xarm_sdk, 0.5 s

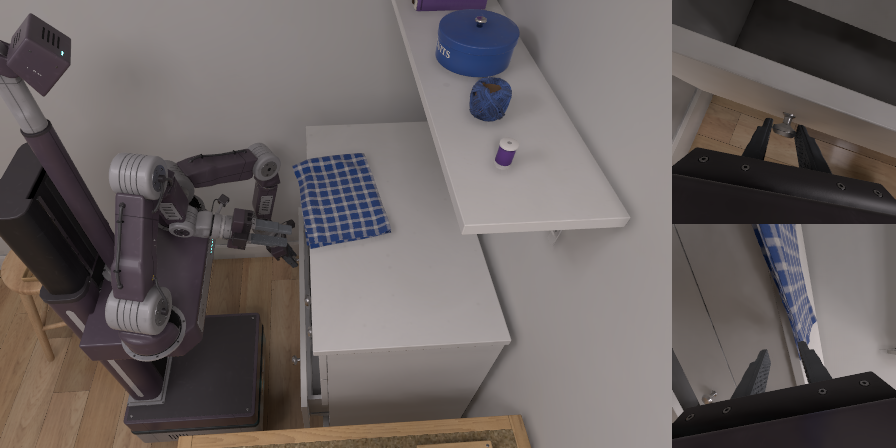R 364 67 857, 95 0 -31, 31 0 95, 44. L 356 331 386, 38 4 -93, 12 -99 0, 35. Camera 454 -729 1842, 4 64 -76, 100 -6 0
right.set_servo_cartesian([364.5, 67.4, 856.8, 107.8, 0.0, 90.1])
right.set_gripper_position(336)
left.set_servo_cartesian([355.7, 330.8, 386.0, 180.0, -22.2, 6.8])
left.set_gripper_position(272)

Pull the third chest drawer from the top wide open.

right.set_servo_cartesian([364.0, 67.5, 856.4, 108.0, 0.0, 90.1])
left.set_servo_cartesian([257.5, 327.9, 386.5, 180.1, -17.3, 8.3])
left.set_gripper_position(157)
